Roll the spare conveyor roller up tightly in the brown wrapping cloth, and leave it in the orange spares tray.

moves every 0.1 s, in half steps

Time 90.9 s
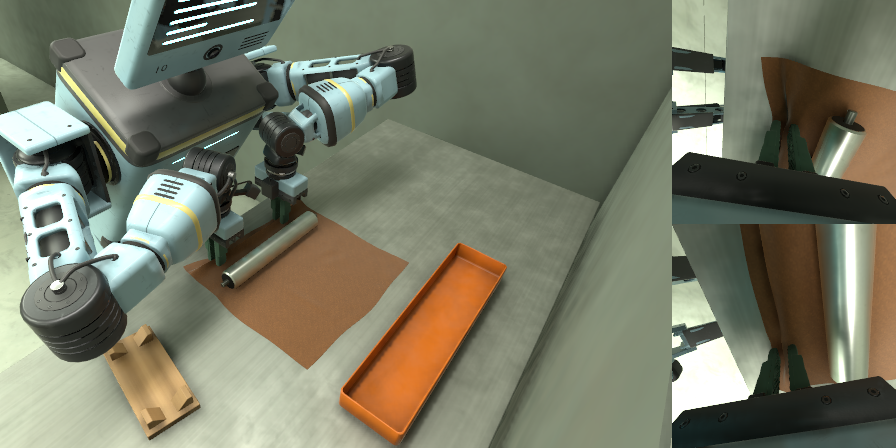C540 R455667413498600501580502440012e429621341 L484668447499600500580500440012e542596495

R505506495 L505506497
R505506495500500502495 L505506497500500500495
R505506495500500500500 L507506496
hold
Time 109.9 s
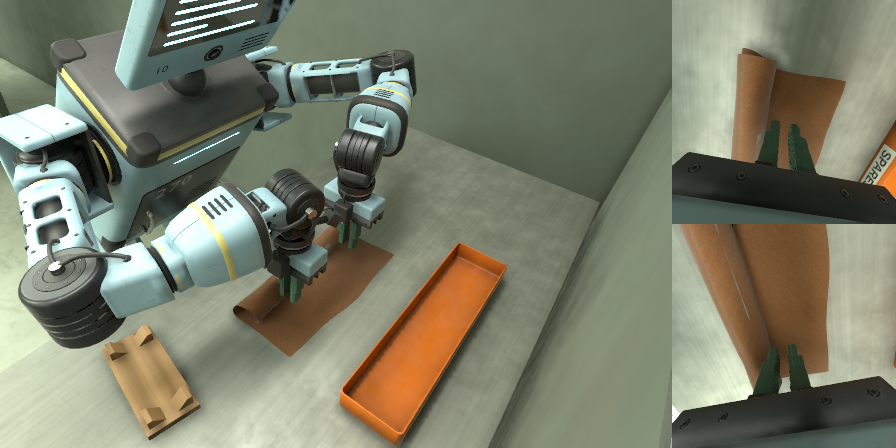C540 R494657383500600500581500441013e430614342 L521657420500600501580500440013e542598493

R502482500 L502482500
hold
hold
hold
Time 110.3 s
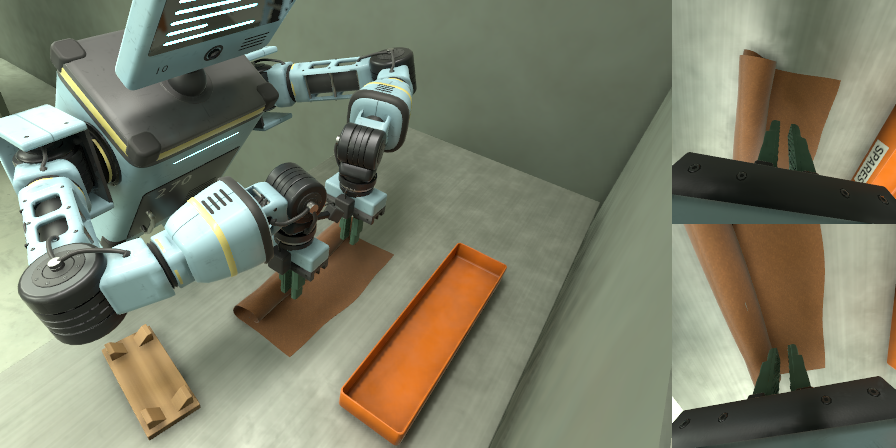C540 R495655383500600500581500441013e430613342 L522655420500600500580500440013e542597493

R477500516 L477500518
R454498533e484494492 L454498533
R444496542e484488493 L444496542
R448498539 L448498539
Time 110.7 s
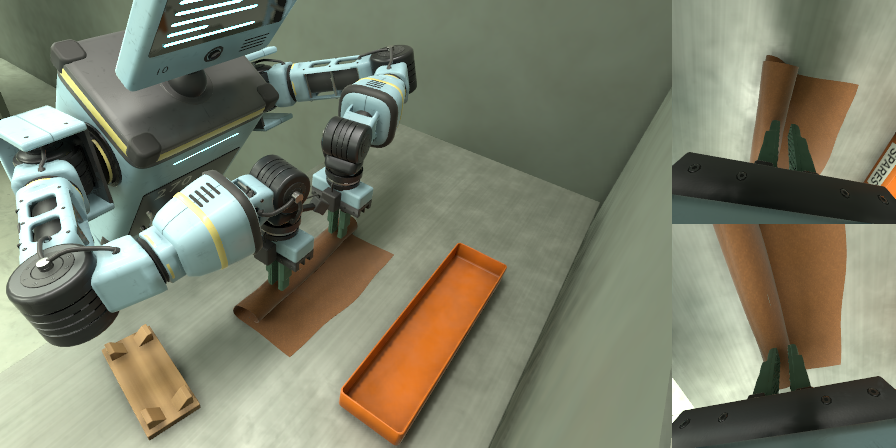C540 R487654389500600500581500441013e428612340 L514655425501600500580500440013e542595496

R465506527 L465506527
R482516512 L485516514
R500518500 L500518500
R512516491 L512516491
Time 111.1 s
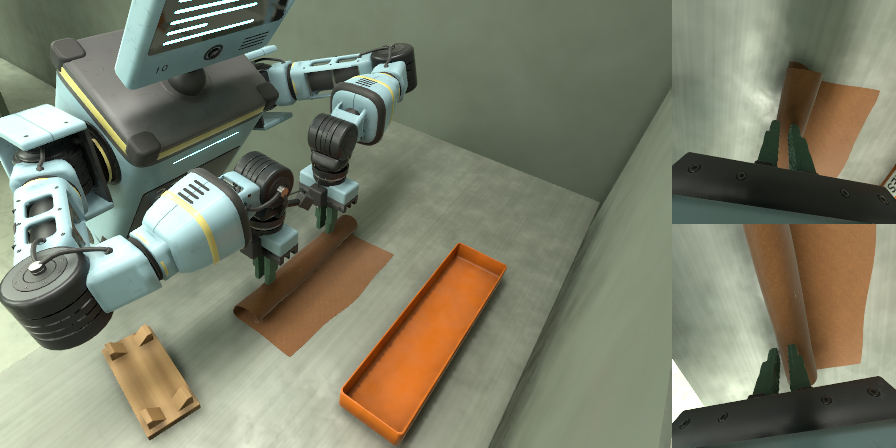C540 R482657392500600500581500441013e426613340 L509657429500600500580500441013e543596497

R528508479 L528508479
R540506470 L540504470
R547506464 L547506464e496502484
R549504464 L549502462
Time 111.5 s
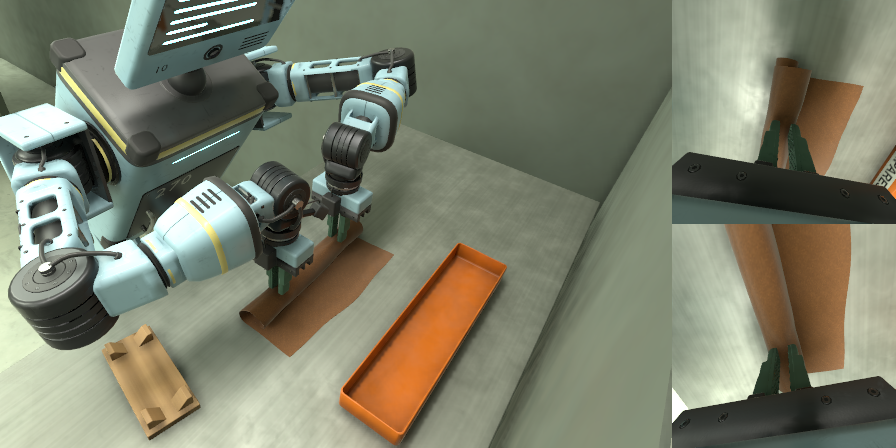C540 R490657387500600500581500441013e428614341 L517658423500600500580500440013e543597495

R544504467 L543504465
R536502471 L537502473
R523492482 L523492484
R503482497 L503480497
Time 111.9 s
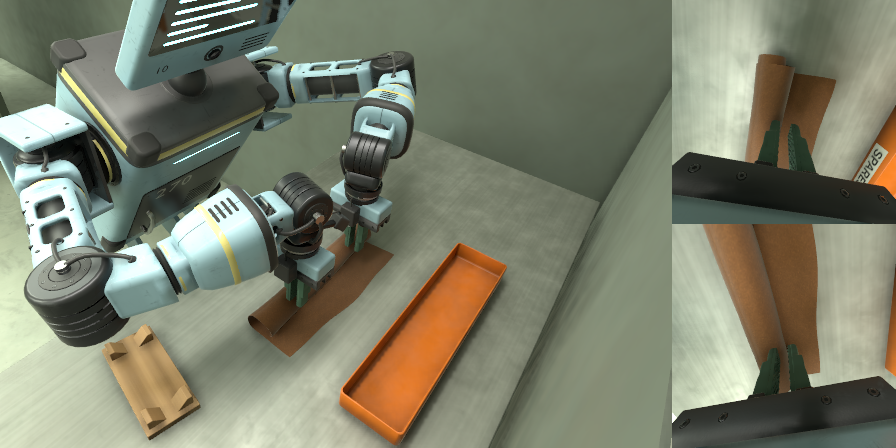C540 R497657381500600500581501441013e431614342 L524657418500600501580500441013e542598492

R472480521e488486495 L472480519
R449490539e481490490 L449490539
R456504533e484496492 L456504533
R479514515 L479514517
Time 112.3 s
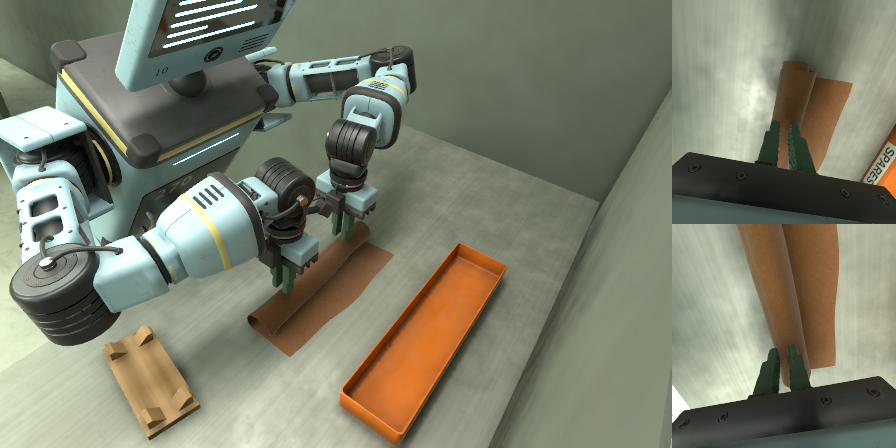C540 R490655387500600500581500441013e429612341 L517655423501600500580499440013e542596495

R502516500 L500516500
R512518489 L514518490
R528508479 L528508479
R538504470 L538504470
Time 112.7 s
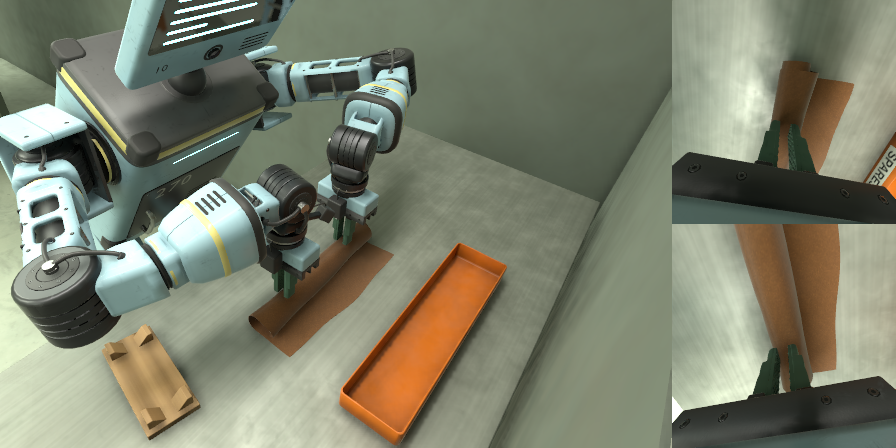C540 R492657385500600500581500441013e429614341 L519658421501600500580500440013e542598494

R547504464 L547504462
R549504464 L549502462
R544504467 L544504467
R535504473 L535502473
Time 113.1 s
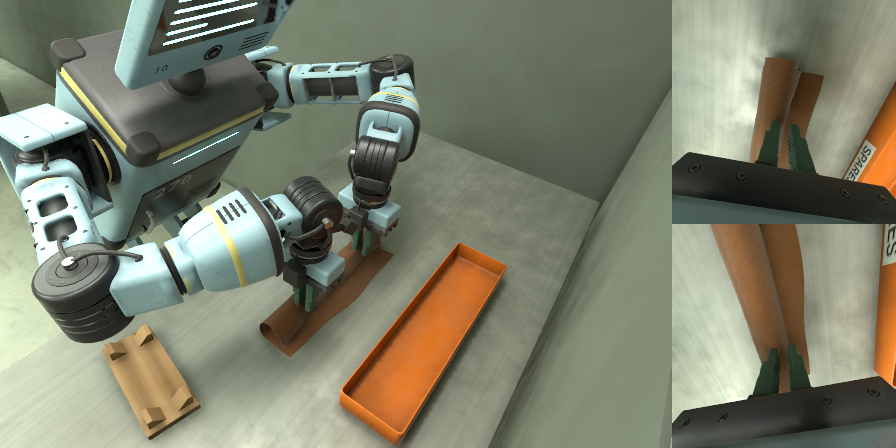C540 R502657378500600500581500441013e433614344 L529658414500600500580500441013e542600490

R521494483 L521490483
R509480494 L508480492
R502480500 L502482500
hold
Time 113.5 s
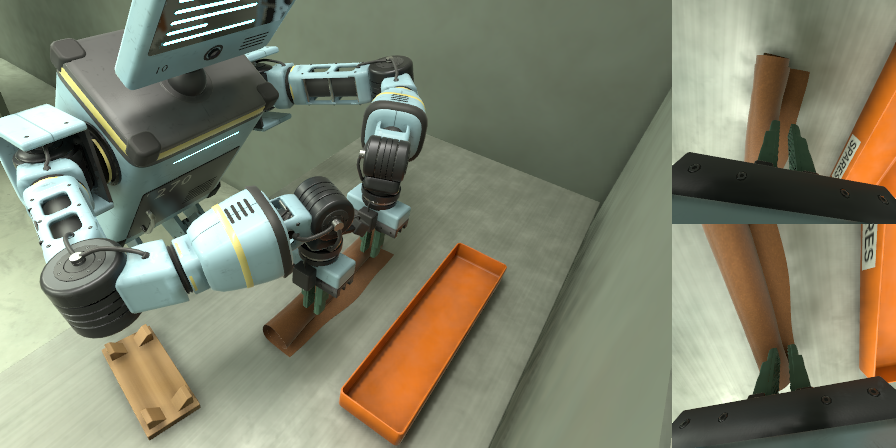C540 R505655376500600500581500441013e435613345 L532655412500600500580500440013e541599488

hold
hold
hold
hold
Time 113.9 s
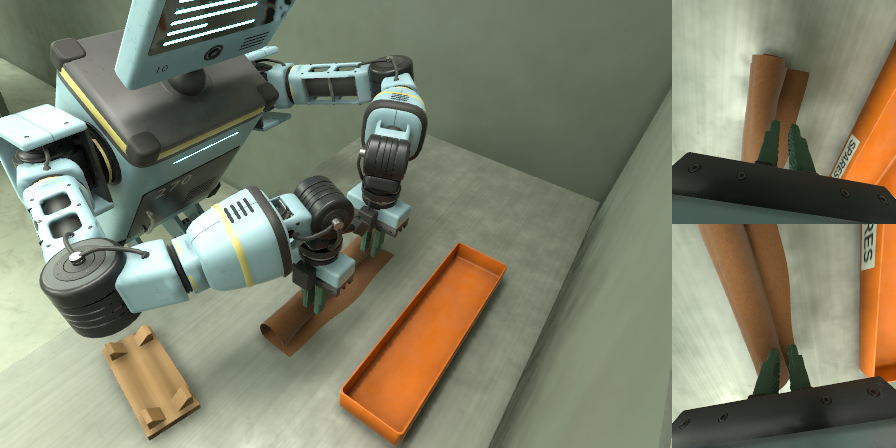C540 R505655376500600500581500441013e435613345 L532655412500600500580500440013e541599488

R465498525e483492490 L465498527e503486520
R435498548 L435498548e506482536
R444504542 L446504541e507492529
R476514520 L475512518e504504509
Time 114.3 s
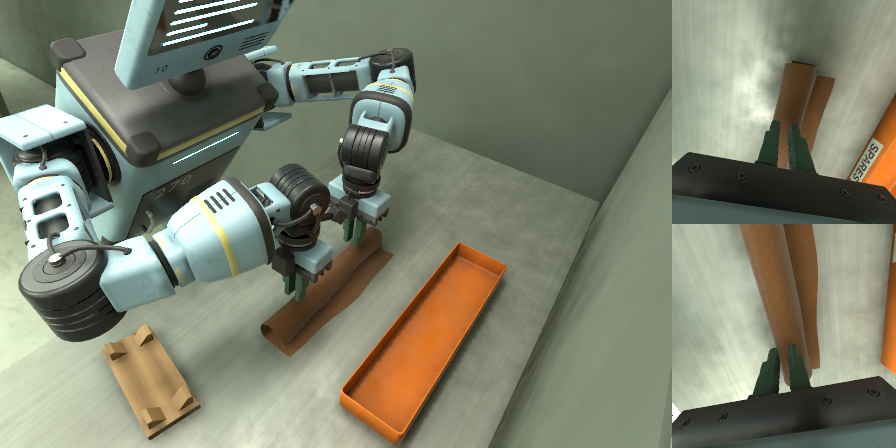C540 R495654383501600500581499441013e430612342 L522655419501600500580499440013e542597493

R501520498500502502500 L500520500e501508498
R514516489 L514516490
R525508482 L525508482
R533506476 L533504474
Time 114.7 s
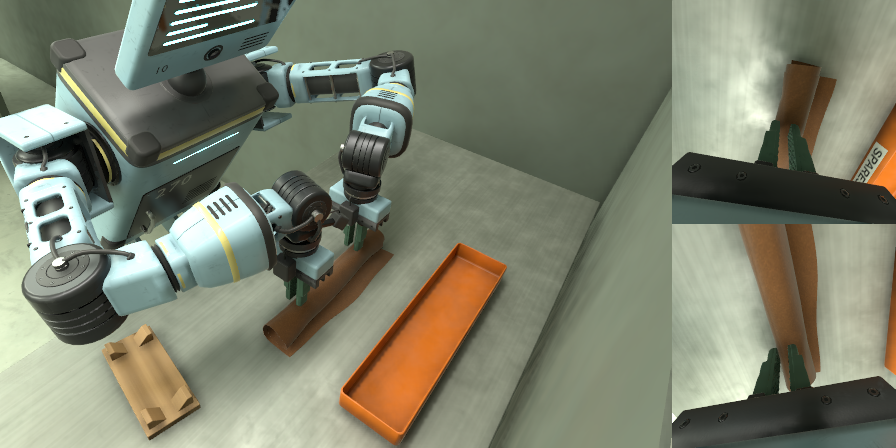C540 R498657381500600500580500440013e431613342 L524658417501600500580500441013e542598492

R540506470 L542504468
R544506467 L544504467
R540504470 L538504470
R533504474 L533502474
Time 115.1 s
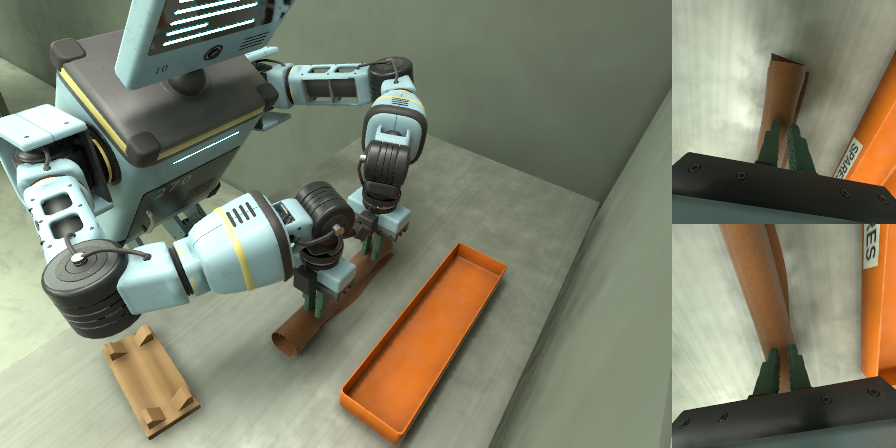C540 R506657375500600500580500440013e436614345 L533658411500600501580500441013e541600487

R521494483 L521492483
R503484497 L503482497
R475482518 L475482518
R455490535e476492485 L455490535e505480530
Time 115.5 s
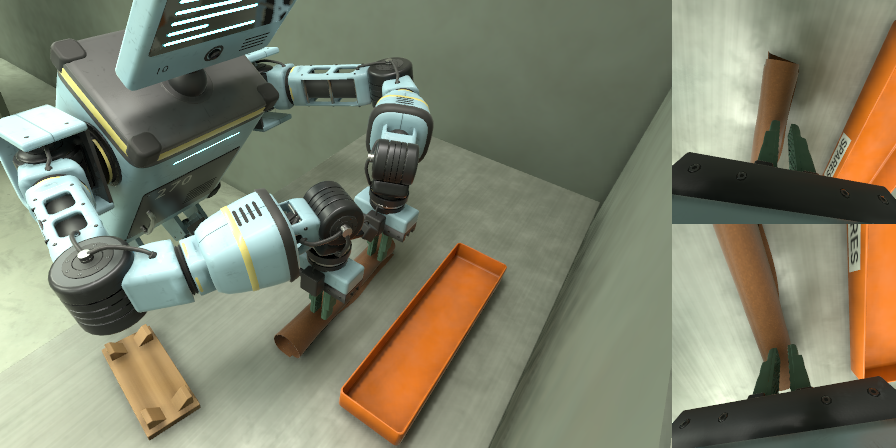C540 R507655374500600500580500440013e436613345 L534655410500600501580500440013e541599487

R462504530 L462502530
R480512513 L481512515
R500518500 L502518500
R514516490 L514516490
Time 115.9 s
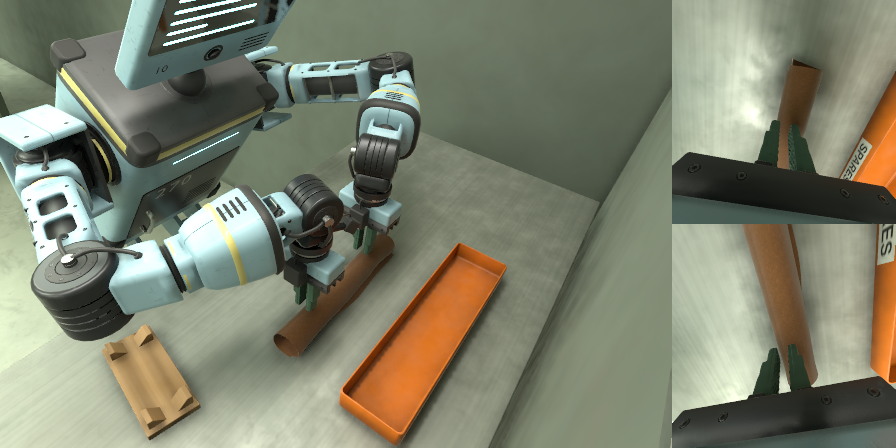C540 R502657378500600500580500440013e433613344 L529657414501600500580500441013e541598490

R525510482 L523508482
R531506476 L531504474
R537506473 L536504471
R536506471 L536502471
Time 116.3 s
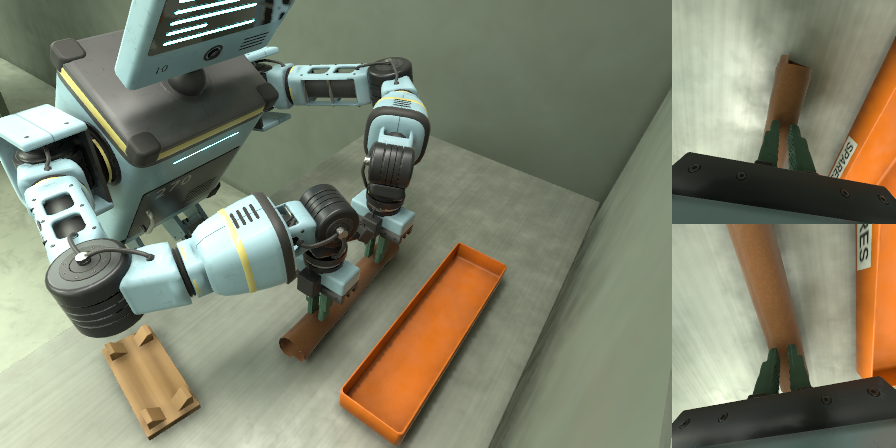C540 R508657373500600500580500440013e436614346 L535658410500600500580500441013e540600486

R536504471 L537504473
R535504473 L535504473
R525506482 L524504480
R512504491 L512502489
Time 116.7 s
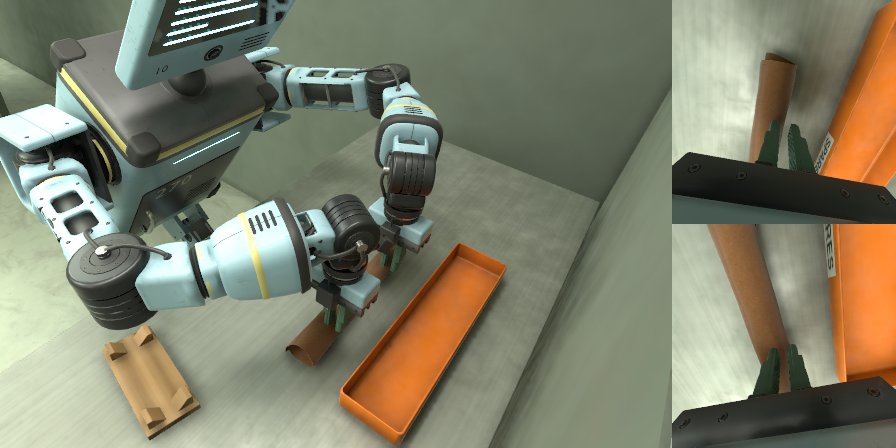C540 R515657368500600500580500440013e441614349 L542658405500600501580500441013e539602481

R505492497 L503490497
R502482500 L500480500
R500484500e498484500 L500482500
hold
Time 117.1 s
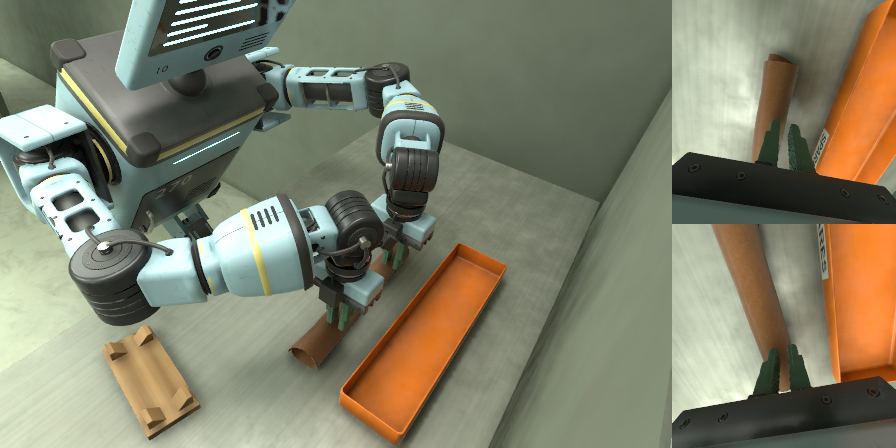C540 R515655368500600500580500440013e441612349 L542655404500600500580500441013e539601481

hold
R500500500
hold
hold
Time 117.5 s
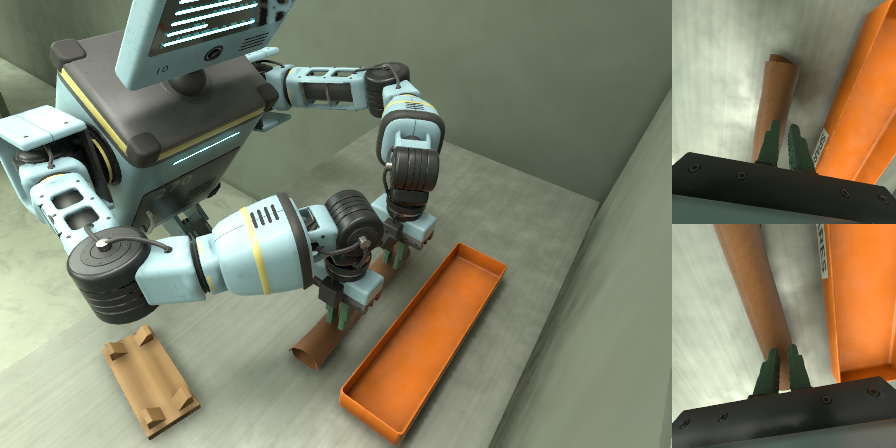C540 R515655368500600500580500440013e441612349 L542655404500600500580500441013e539601481

R482498512 L483498514
R467498524 L467498526
R471504523 L471504523
R484512512 L484512510
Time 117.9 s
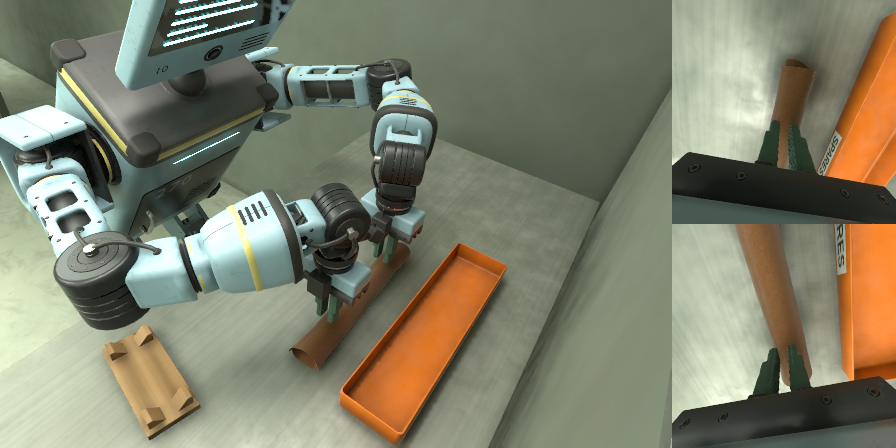C540 R510655372500600499580499440013e438612347 L537655408501600500580499440013e540600485

R502518500 L500518498
R512516491 L512516491
R523508484 L523510484
R528506479 L530504479
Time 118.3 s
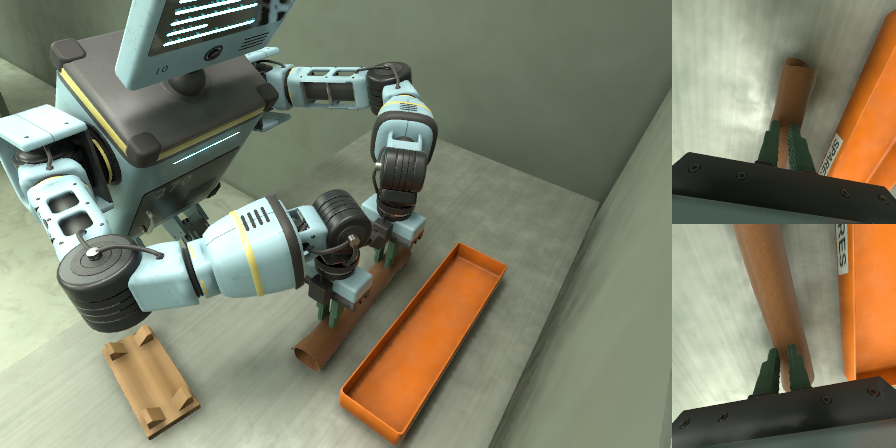C540 R512657370500600500580500440013e439613347 L539658407501600500580500441013e540602483

R533506474 L533504476
R531506476 L531502476
R523504482 L523504482
R512504491 L512502489
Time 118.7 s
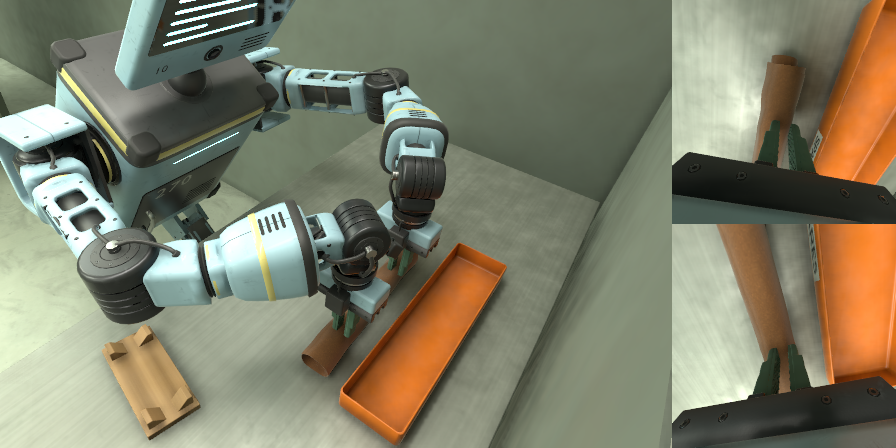C540 R518657366500600500580500440013e443613351 L545658402500600501580500441013e538603478

R505494497 L505492497
R500484498 L502482500498500499500e499484502
R498484500497500495500 L497484503495500495500
R495492503493500489540 L493492506494500491540
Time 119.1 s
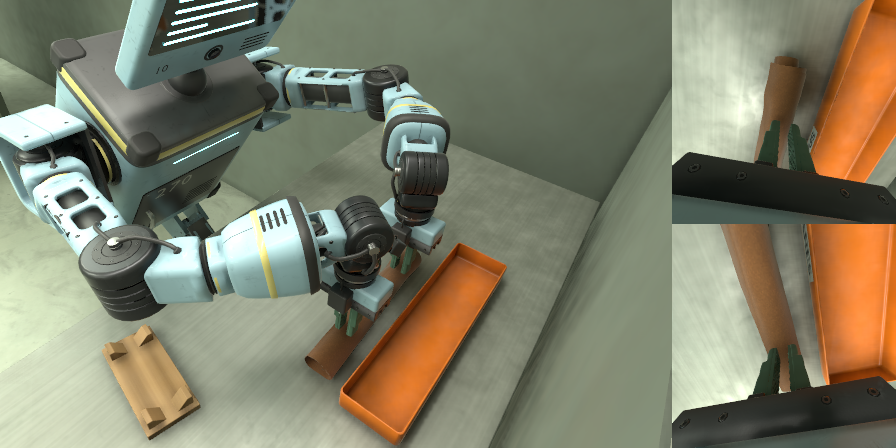C540 R518655365501600499580498440013e443612351 L545655402502600499580498440013e538601479

R489496507491500490540 L491496506493500489540
R490494509491500490540 L489494507491500490540
R493494506494500493540 L493494506494500493538
hold
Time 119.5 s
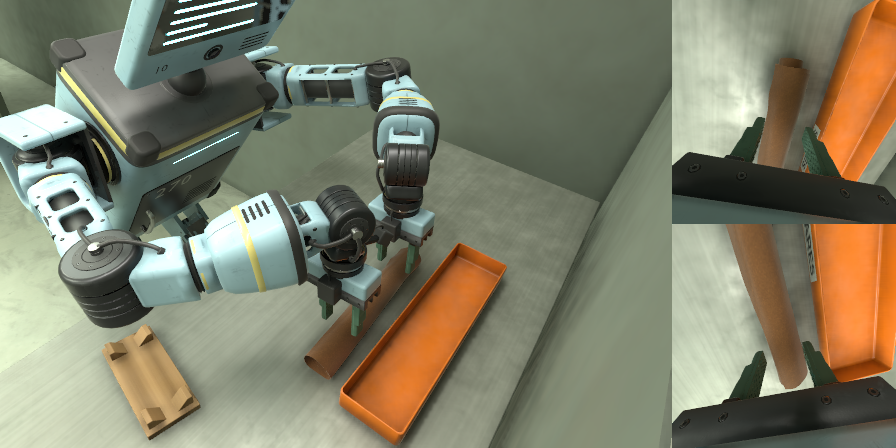C540 R517654367509599493580489441057e439612348 L543654403509599494580489441058e539599483

hold
hold
hold
hold
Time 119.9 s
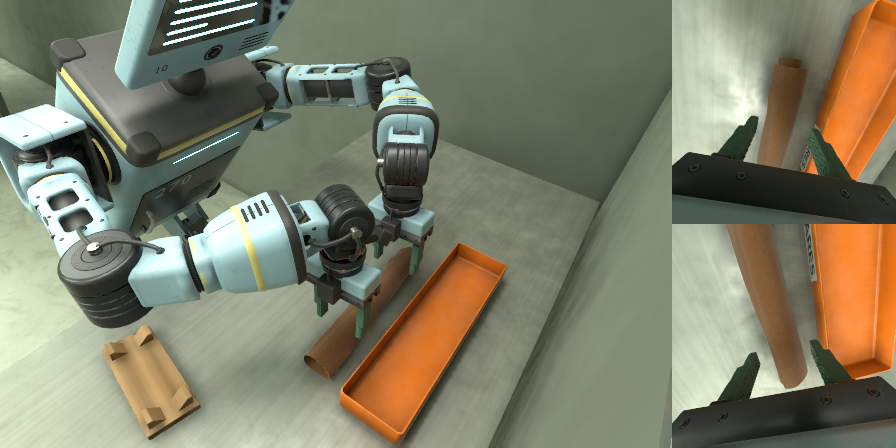C540 R517654367508599493580489441068e439612348 L544654403509599494580489441068e539599483

R505524497500498500500e500502500 L503524497
R509546494e502518500 L507546494
R507552494e500524498 L505554497500498500500
R502542500 L501542498
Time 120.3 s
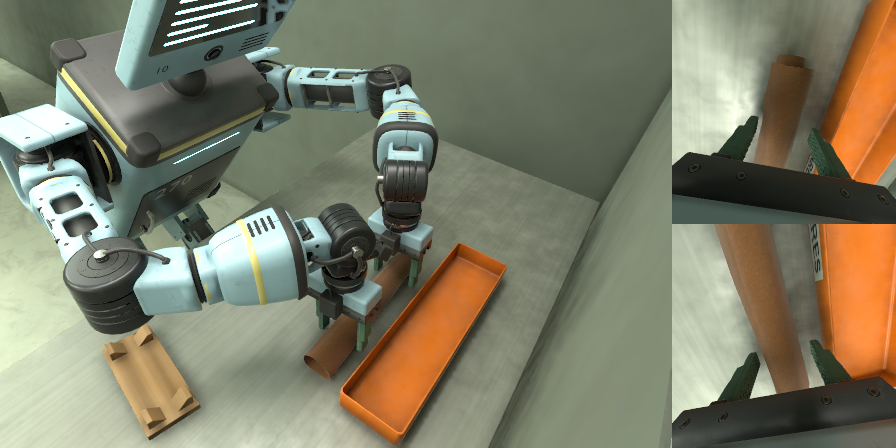C540 R518662366508599494580489441068e439615348 L544663402509599494580489441068e540602482

R500522500 L500522500
hold
R500500500
R500500500500500500460 L500500500500500500460
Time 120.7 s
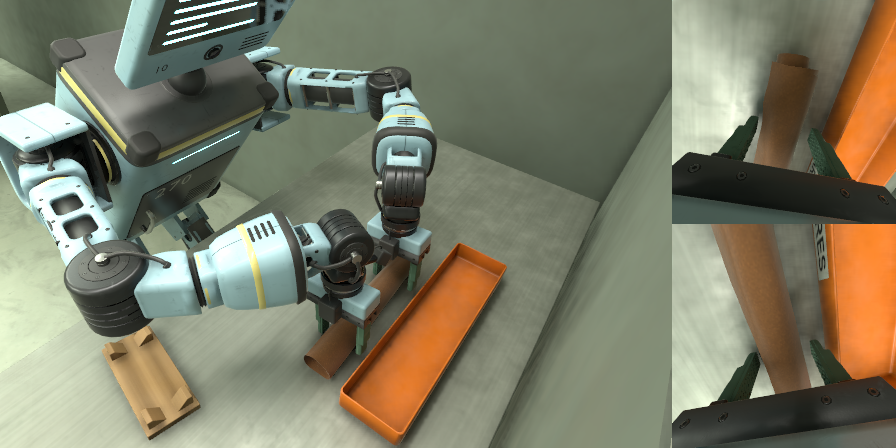C540 R518664366509599493580489441068e439616347 L544665402509599494580489441067e540604482

R500500500500500500460 L500500500500500500460
R500500500500500500460 L500500500500500500460
R500500500500500500460 L500500500500500500460
R500500500500500500490 L500500500500500500490
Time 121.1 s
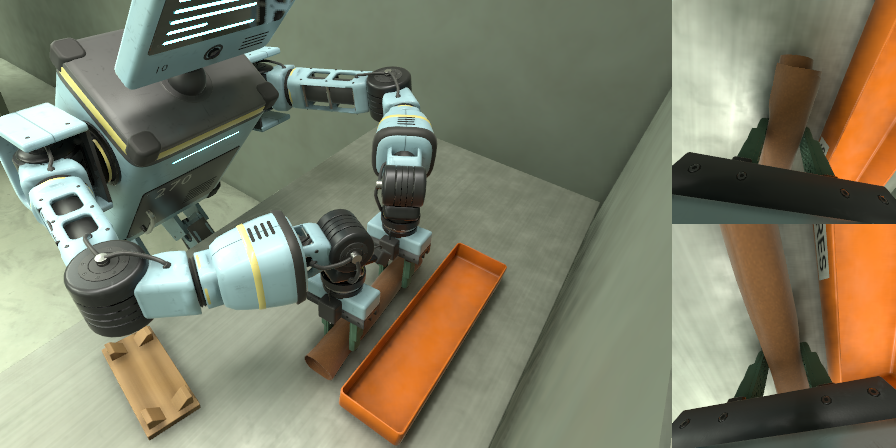C540 R518664366508599494580489441042e439616347 L545665402509599494580489441041e540604482

R500500500500500500490 L500500500500502500490
R500500500500500500490 L500500500500502500490
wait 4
R502470500 L498470500
R502440500 L500440500
R507424496 L505424497
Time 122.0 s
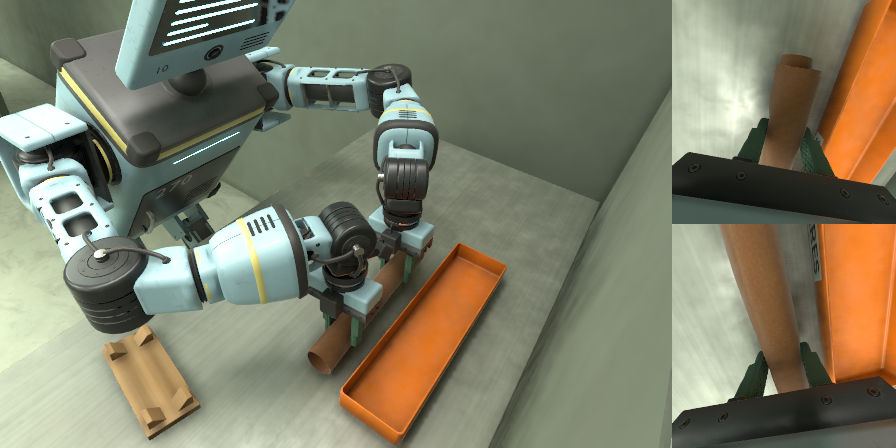C540 R518658366508599494581490442042e439613348 L545659402509599494580489442041e539601483

R519432492 L515434492
R544454477497500497500 L540454478497500497500
R567478464494500493500 L566478464494500493500
R580496456494500491500 L578496457494500493500
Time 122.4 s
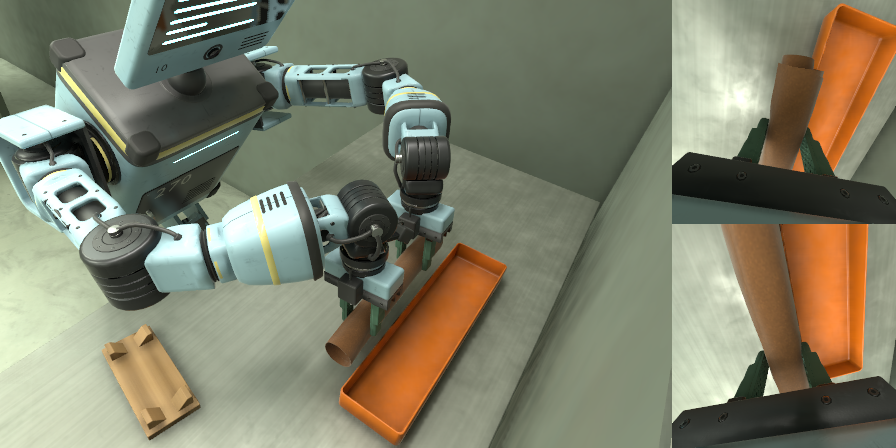C540 R526648362510599492581487442042e446609354 L553649398511599492581486442041e537598479

R580500456494500491500 L576502457494502493500
R566500466494500493500 L562502465494502493500
R550498476494502493500 L547500473496502493500
R542498478 L540500476497502495500
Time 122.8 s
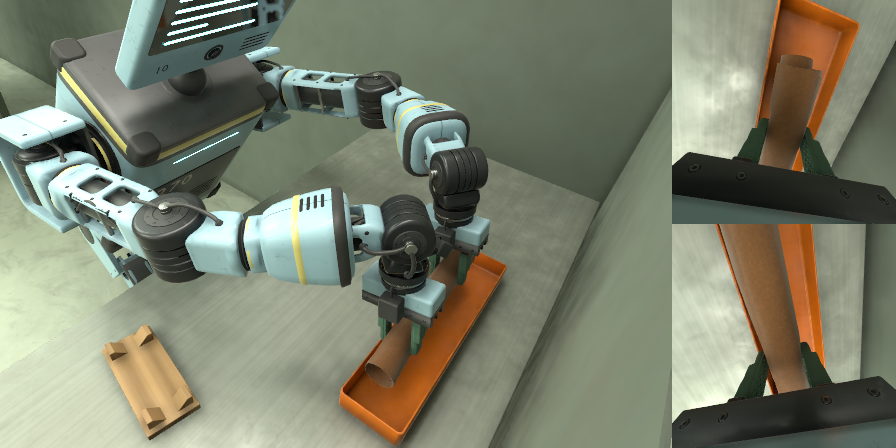C540 R540649354515598489580482443042e456608366 L567649391516598489580481443041e532602469

R538498479497500495500 L536500477497500497500
R524500488 L522502487
hold
hold
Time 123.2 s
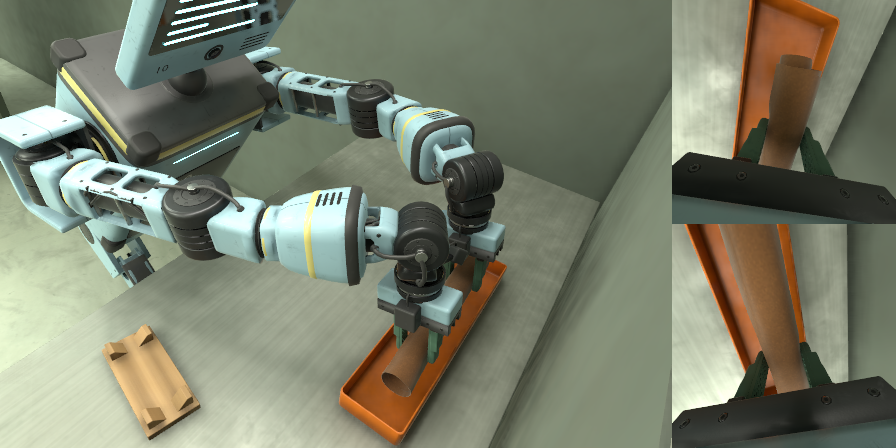C540 R545649351516598488580479443042e462608375 L572649388517598488580479444041e529603464

hold
L500498500500502500500
R502502501 L500502500
R500522502 L500522500
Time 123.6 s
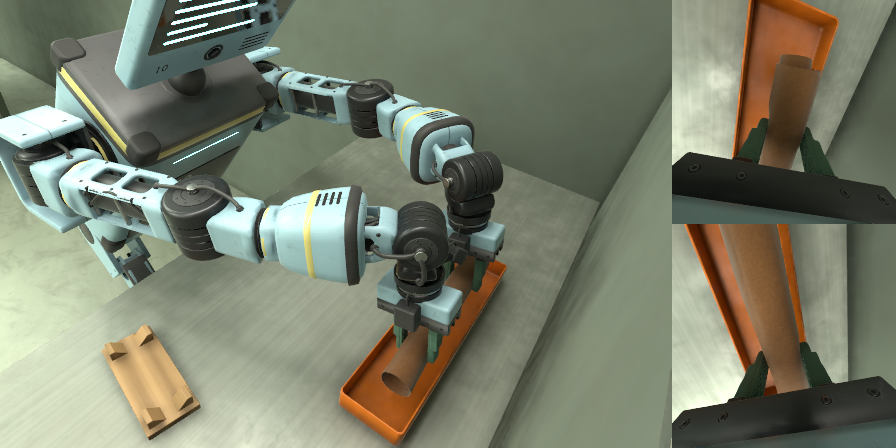C540 R545649351517598488580479443042e462608375 L572649388517598488580479443041e529604464

R500544502 L498546500
R499556502 L496556501
R497552503e485522473 L496552501
R497540503 L494540501
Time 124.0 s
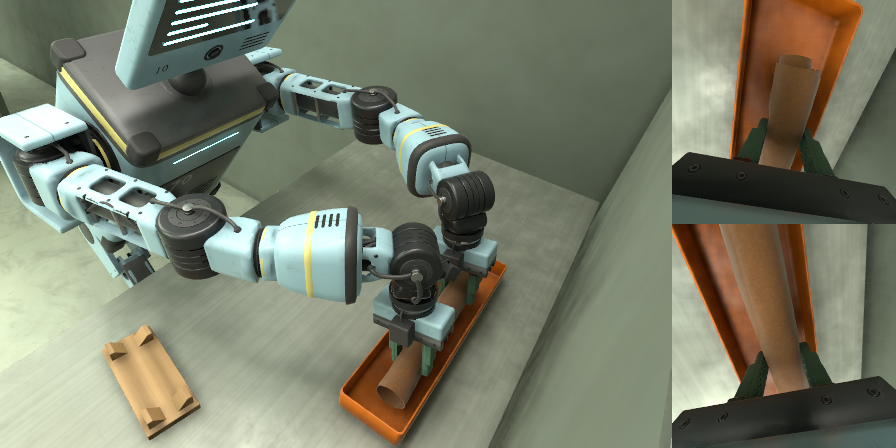C540 R545660352517598487580479443042e460613370 L572660388517598488579479443041e531608465

R497526503 L494526501
L497512503
R500502502
L500500500
